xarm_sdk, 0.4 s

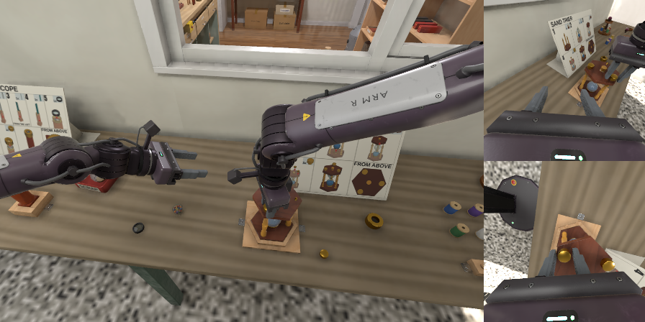R 453 -26 1007, 0 0 -100, 95 32 0, 32. L 526 174 1072, 49 -70 -53, -82 -58 1, 64. Base. Head 6 47. Camera 135 11 1523, 68 7 -73, 10 -99 0
right.set_servo_cartesian([453.0, -25.7, 1007.0, -180.0, 0.0, 108.9])
right.set_gripper_position(244)
left.set_servo_cartesian([526.1, 173.5, 1072.3, 179.4, -58.0, -54.4])
left.set_gripper_position(498)
base.move(0.0, 0.0, 0.0)
head.move(6.0, 46.9)

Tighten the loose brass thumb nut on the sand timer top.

right.set_servo_cartesian([452.6, -26.2, 1006.9, -179.8, -0.1, 162.2])
right.set_gripper_position(113)
left.set_servo_cartesian([526.1, 173.9, 1072.3, 179.4, -57.9, -54.4])
base.move(-0.2, 0.0, 0.0)
